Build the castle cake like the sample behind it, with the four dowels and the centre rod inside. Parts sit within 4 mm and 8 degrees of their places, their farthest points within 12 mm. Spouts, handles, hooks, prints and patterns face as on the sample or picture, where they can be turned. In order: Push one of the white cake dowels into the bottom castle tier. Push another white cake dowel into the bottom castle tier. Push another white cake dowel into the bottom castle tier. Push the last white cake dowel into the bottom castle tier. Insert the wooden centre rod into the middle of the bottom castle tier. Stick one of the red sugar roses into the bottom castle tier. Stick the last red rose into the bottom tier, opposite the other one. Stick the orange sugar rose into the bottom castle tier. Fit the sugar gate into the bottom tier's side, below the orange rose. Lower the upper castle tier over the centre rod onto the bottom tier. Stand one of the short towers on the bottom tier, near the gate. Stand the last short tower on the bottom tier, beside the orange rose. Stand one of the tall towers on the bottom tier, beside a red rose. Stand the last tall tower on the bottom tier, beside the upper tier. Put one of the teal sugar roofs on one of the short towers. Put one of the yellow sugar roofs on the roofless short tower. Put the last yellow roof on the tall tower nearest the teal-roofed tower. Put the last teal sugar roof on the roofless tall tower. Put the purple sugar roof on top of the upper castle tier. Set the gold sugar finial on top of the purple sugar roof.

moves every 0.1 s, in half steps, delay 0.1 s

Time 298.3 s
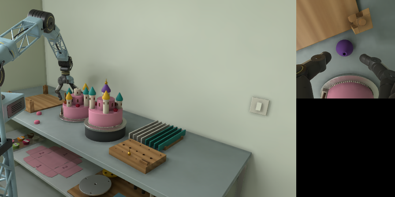C517 R352646700500600500587500549063t500456676i530625657m500542678r470624657e351506608

R499516496
R500528498
R500538498
R500544498
R500542500t500502500m500498500
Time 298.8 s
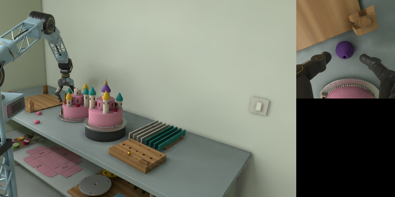C517 R352653699500600500587500549063t500456676i530625657m500542678r470624657e351511610

R500530502i500499501m500496500r500500501
R500522500t500506499i500496504m500492499r500497503
Rt500501500i500499500m500499500r500500501
hold
Rt500501500i500502498m500499500
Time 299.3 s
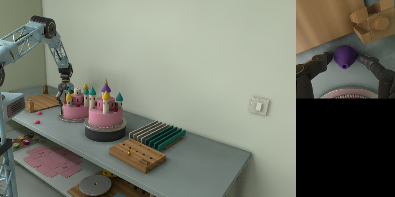C517 R352659699500600500587500549055t500459676i530621660m500537678r470623658e351514611

Rt500505500m500495500r500501499
R500500500t500505500m500495500
Rt500505500m500496500
Rt500505500m500496500
Rt500501500m500497500
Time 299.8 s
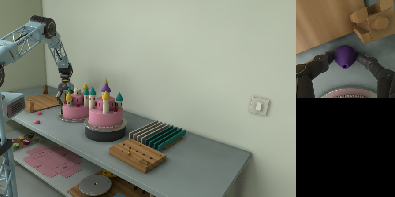C517 R352659699500600500587500549048t500463676i530621660m500534678r470625657e351514611

Rt500504499i500501499m500492498r500496504
Rt500507498i500497503m500487497r500493506
Rt500508498i500493506m500487497r500493506
Rt500509498i500491507m500486497r500492506
Rt500509498i500492506r500492506
Ri500494505r500492506
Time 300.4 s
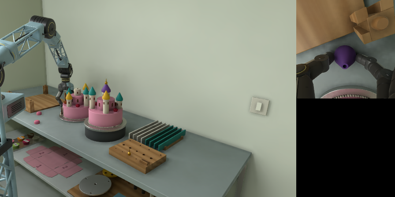C517 R352659699500600500587500549045t500464676i530613667m500532678r470615665e351514611

Ri500496503r500492505
R500498500i500497502r500492505
R500488500r500492505
R500474500r500492505
R502450498
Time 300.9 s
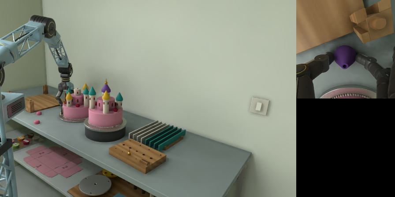C517 R352658699500600500587500549045t500464676i530608670m500532678r470604672e351514611

R505428493i500498501
R513414483500502500500e511436467
R521408471e516428458
R529408461500504500500i500497502e514424452
R530410457e514426450
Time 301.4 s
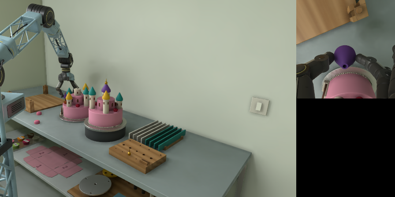C517 R356634694500600501588499547045t500464676i530606672m500532678r470600675e353495601

R531412455498504500500e514430448
R535414454498506500500e513434446
R537416451498506500500i500501499e511436445
R536416449498506500500e510438443
R538420449498506500500e510442443
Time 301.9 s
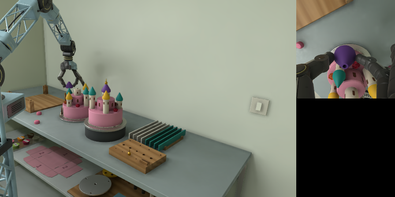C517 R365613682500600501590499544045t500464676i530604673m500532678r470600675e356480589

R542424446498506500500i500498501e508446441
R547430439498508500500e508448439
R550442434498508498500i500496502e510452439
R553468430498508498500
R555496429498508500500
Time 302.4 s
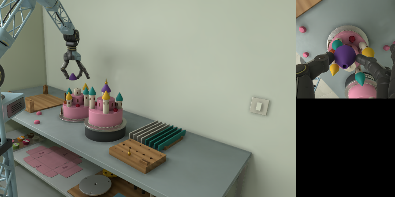C517 R378595664501600501593499537045t500464676i530601674m500532678r470600675e359462569

R548522437498508500500i500497501
R538538449
R522538471
R510530488i500497501
hold
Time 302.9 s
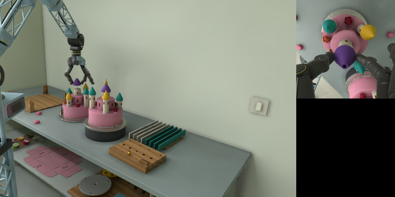C517 R387602653500600500594500533045t500464676i530598675m500532678r470600675e362461565

R500504500
hold
hold
R500506500
R500512500
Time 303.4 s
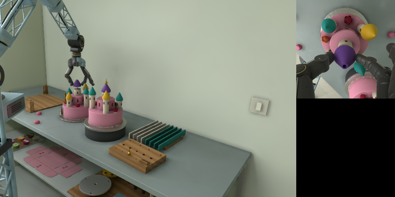C517 R387604653501600500594499533045t500464676i530595676m500532678r470600675e363462566

R500514502
R500512502
R500512500
R500512498
R500512500
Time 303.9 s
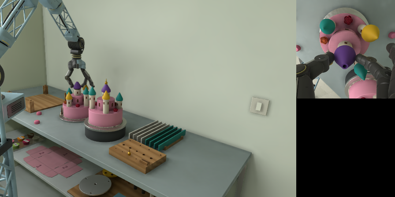C517 R387608653501600500594500533045t500464676i530595676m500532678r470600675e363463568

R500510500
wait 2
Rt500507499i500499500m500490498
Rt500502499i500499500m500497499
Rt500499500i500501500m500501500
Ri500501500
Rt500499500
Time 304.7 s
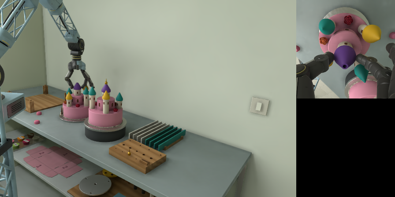C517 R387609653501600500594499533048t500462676i530596676m500534678r470600675e364464569

Rt500499500m500501500
Rt500497500m500503500
Rt500492500i500509495m500509500r500508495
Rt500491500i500517491m500509500r500514491
Rt500495500i500517490m500506500r500519487
Ri500516489r500515489
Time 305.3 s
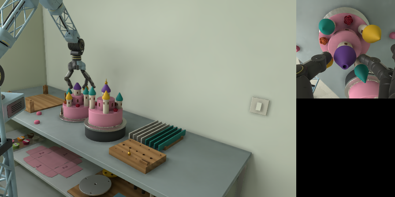C517 R387609653501600500594499533063t500455676i530607670m500541678r470609669e364464569

Ri500513490r500512491
R500498500i500511491r500507494
R500486500
R500470500r500502498
R500446498i500502499
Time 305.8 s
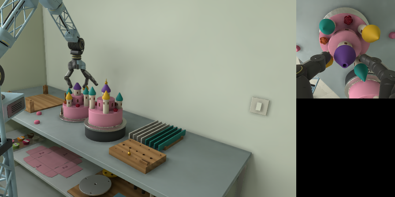C517 R387607653501600500594499533064t500455676i530623658m500542678r470623658e363463568

R499430496t500502500m500498500
R505426485t500505500m500495500
R512434469t500508500m500492500
R523442442t500511500m500489500
R532446418t500512500m500488500
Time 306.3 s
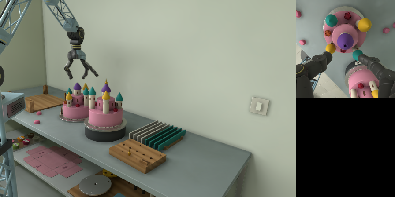C517 R390588647501600500594499534051t500461676i530625657m500535678r470624657e359454555

R537452404t500512500m500488500
R541458402t500502500m500497500
R543466403t500509498i500498502m500487496r500496503e495470426
R547470402t500501500i500500499m500498500r500501500
R550474400t500504501m500498501
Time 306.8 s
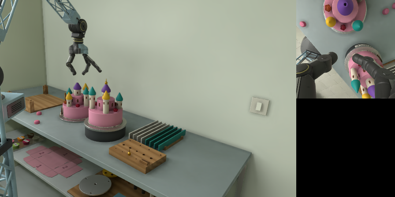C517 R399578623501600500594499534028t500471675i530624658m500522676r470622659e357445538

R551478401t500502500i500500499m500499500r500502499
R551484403t500510497i500499501m500485495r500495504
R555490403498502500500t500502500i500504496m500501500r500501500
R558496404t500504499i500504496m500497499r500499501
R560500404t500497502i500505496m500509503r500504497
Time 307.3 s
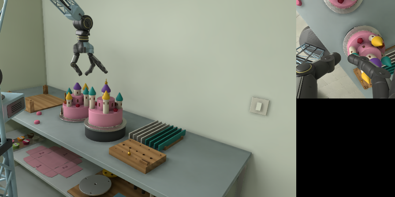C517 R415574594500600501594499533018t500477675i530619662m500518676r470623658e353440520

R560506406i500503497
R562512407
R565518409i500505496
R565524413i500503497
R566532417
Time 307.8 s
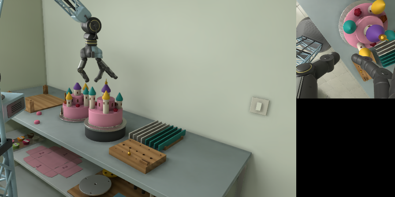C517 R431577571500600500594500533025t500475676i530620662m500523678r470625657e354439515

R565540419i500505496
R565546421500500500500i500505496
R566550423
R564556427i500504496e566520501
R563562432
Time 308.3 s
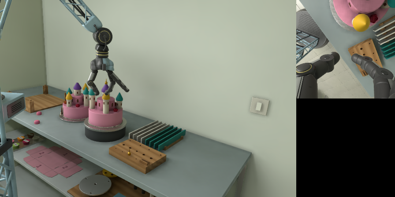C517 R448589550499600501594500533025t500475676i530623659m500523678r470625657e366442516

R564566435
R563568438
R559572441
R559574443
R560576446
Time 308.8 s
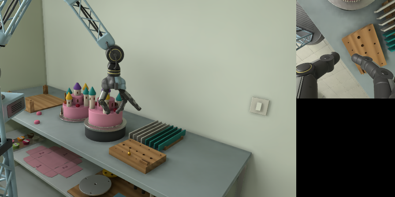C517 R467609531499600501594501533025t500475676i530624657m500523678r470625657e392453516

R561578448
R557582449
R556582454
R553578458
R546572464
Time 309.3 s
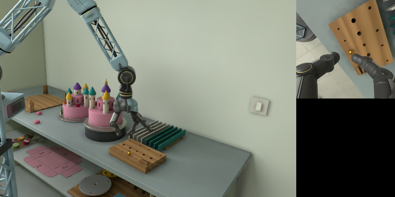C517 R481629519499600500594501533025t500475676i530624657m500523678r470625657e410465513

R528554478
R514534489
R505514497
hold
hold
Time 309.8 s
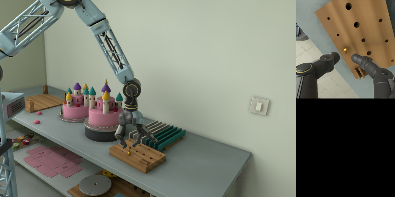C517 R487640514500600501594500533025t500475676i530624657m500523678r470625657e421475511

R498500500
hold
hold
R502504500
R504510501
R504522501
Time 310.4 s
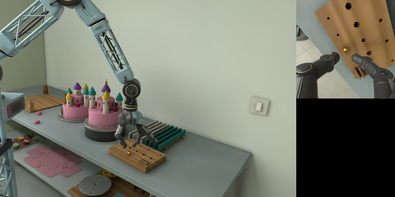C517 R487640514500600500594500533025t500475676i530624657m500523678r470625657e421475511

R502532500
R500536500
R500532500t500502500m500499500
R500524500m500498500
R500516500t500506498i500497503m500492498r500498501
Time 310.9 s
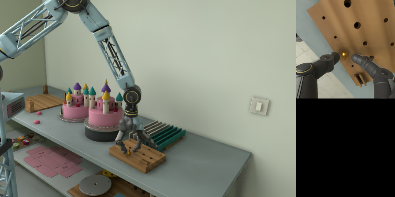C517 R488649515500600500594500533024t500475676i530625657m500523678r470625657e426481512

R498508500t500501500i500501500m500498500r500500499
Rt500504499i500499501m500496499r500500499
Rt500500501i500501499m500501501r500504496
Rt500504501m500497501
hold
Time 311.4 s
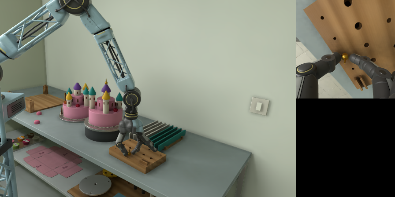C517 R488650515500600500594500533017t500479675i530622659m500518677r470619662e427482512

Rt500505500m500496500
Rt500502499m500499499
R502502500500500500500t500509496i500501499m500488495r500503497
Rt500516493i500497502m500478490r500499501
R500502500t500520492i500493506m500472487r500495504
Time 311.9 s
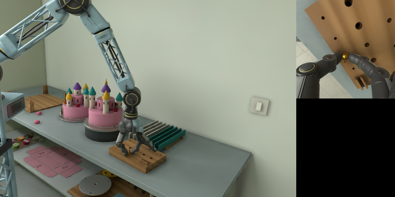C517 R488650514500600500594500533010t500481676i530621660m500515677r470619662e427482512

Rt500520491i500492506m500472486r500494505
Ri500494504m500473487r500493505
Rt500518492i500495503r500495503
Ri500493504m500474487r500496502
Ri500492505m500474488r500495503
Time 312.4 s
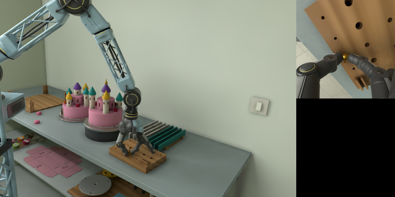C517 R488650515500600500594500533008t500482675i530610669m500514677r470609669e427482512

R500498500i500492505m500475488r500493504
R500488500i500493504r500492505
R498472500e485482495
R496450503e473468496
R495432507t500517493i500498501e461458500
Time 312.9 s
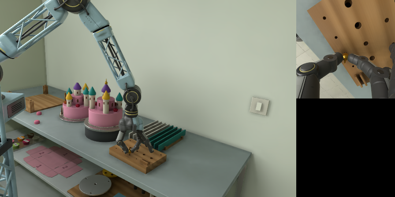C517 R487646515500600500594500533008t500482675i530600674m500514677r470601674e425480511

R486418521e449448509
R474412534e438442515
R467408546e432440518
R462410551498500502500e430444519
R462410553
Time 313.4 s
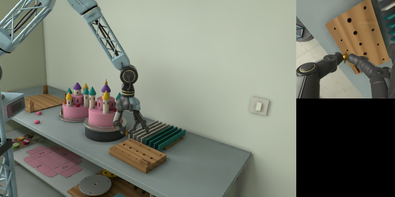C517 R482623523500600500595499533008t500482675i530599675m500514677r470600675e410466514

R461412555
R459414558i500498500
R459416558
R457418560i500498501
R454422563i500498501
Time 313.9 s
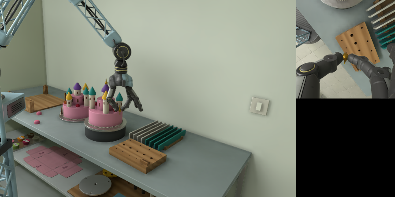C517 R470598540500600500595500533008t500482675i530597675m500514677r470600675e386450518

R453426567
R451428569
R450434572
R446440575501500504500
R445446579
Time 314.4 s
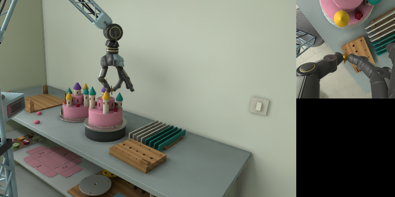C517 R456579559499600500594501533008t500482675i530595676m500514677r470600675e370444518

R443454581498500502500
R438464585
R436474587500500502500
R436484587
R437494589
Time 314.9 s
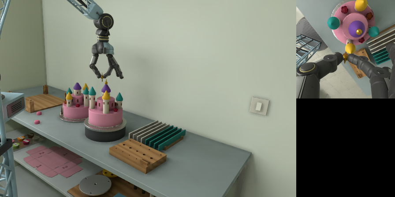C517 R441570579498600499595502533008t500482675i530595676m500514677r470600675e362442520

R437500591500500502500
R435506591
R435510589500500502500
R435510589e505510532
R435514589500500502500
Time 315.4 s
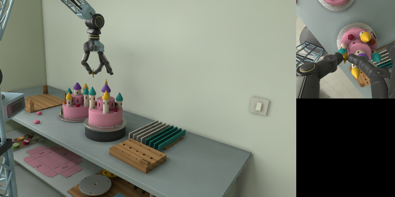C517 R422571606497600499594503533008t500482675i530595676m500514677r470600675e360443529

R438518586
R437520589
R437524589
R436526587502498502500
R438530586
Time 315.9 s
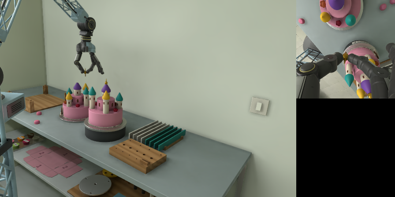C517 R404577630496600498594504533008t500482675i530595676m500514677r470600675e361448543

R438532586500500502500
R440536584
R445540577
R452540563
R470534541
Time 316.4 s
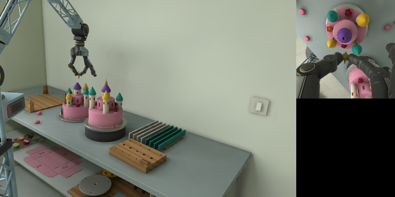C517 R389587651496600497594505533008t500482675i530595676m500514677r470600675e360456559

R486528519
R497514505
hold
hold
hold
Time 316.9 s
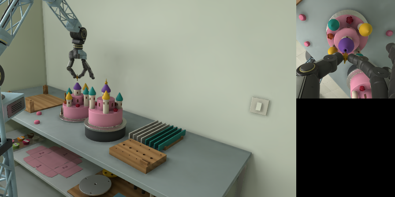C517 R387591653495600498594505533008t500482675i530595676m500514677r470600675e361458562

hold
R500506500
R500512500
R500514500
R500514500e511504502
R500514498e511506502
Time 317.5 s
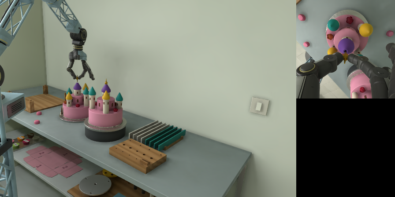C517 R387593654495600498594505533008t500482675i530595676m500514677r470600675e362459563

R502512498
R500508500
hold
hold
hold
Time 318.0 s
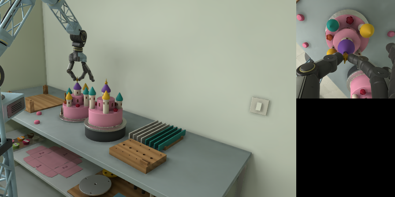C517 R387595653495600498594505533008t500482675i530595676m500514677r470600675e362460564

R500508500
R500516500
R500520500
R500520500
R500512500
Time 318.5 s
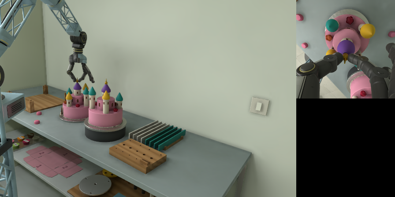C517 R387598653495600498594505533008t500482675i530595676m500514677r470600675e363461565

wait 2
R500506500t500509497m500487495
R500504500t500501500m500499500
Rt500499500m500501500
hold
Rt500499500
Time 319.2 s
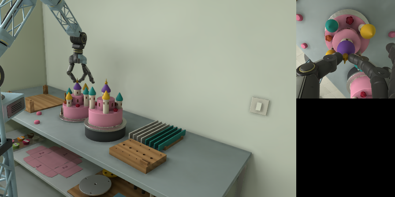C517 R387599654495600498594505533011t500481676i530595676m500515677r470600675e363461565

Rt500499500m500500499
Rt500495500i500502499m500504500r500502499
Rt500494500i500515492m500507501r500513492
Ri500517491r500514491
Ri500520488r500513491
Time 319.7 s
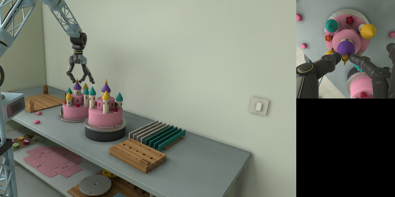C517 R387599654495600498594505533019t500477676i530598675m500519677r470603673e363461565

Rt500499500i500516489r500511492
R500498500i500512491r500511491
R500488500i500507493
R500476500t500498500i500504496m500502500r500505495
R500458498t500495500m500506500
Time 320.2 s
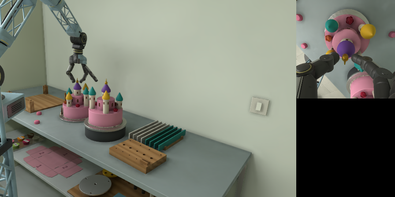C517 R387598654495600498594505533025t500474676i530622660m500523678r470622660e363461565

R502440498t500492500m500509500
R500424492t500489500i500501499m500511500r500501499
R501416484t500488500m500512500
R499418467502500498500t500487500m500512500
R500426451501500496500t500488500m500511500
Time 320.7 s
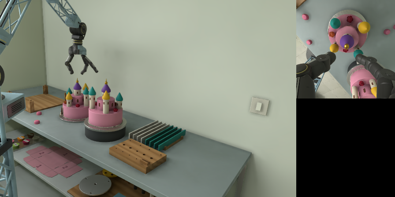C517 R387581652496600499594505533047t500464676i530624657m500534678r470624657e359455557

R498434443501500496500
R499446445501500496500
R499466457
R500484471
R501504487
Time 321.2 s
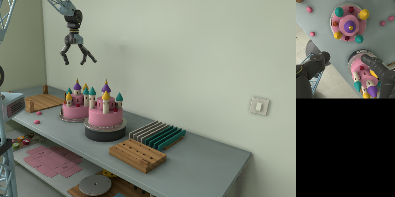C517 R387565638499600501594500533069t500453676i530624657m500545678r470624657e352445540

R501516496
R500514498
hold
hold
hold
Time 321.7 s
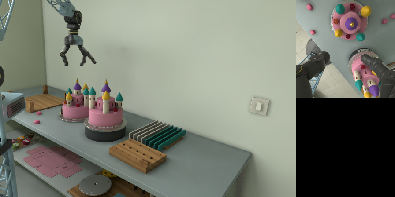C517 R387567636499600500594501533069t500453676i530624657m500545678r470624657e352445539

hold
hold
hold
hold
hold
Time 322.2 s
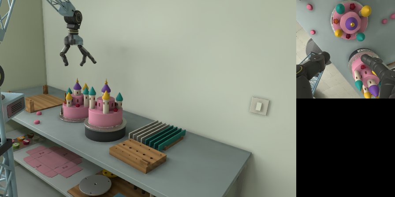C517 R387567636499600500594501533069t500453676i530624657m500545678r470624657e352445539

hold
hold
hold
hold
hold
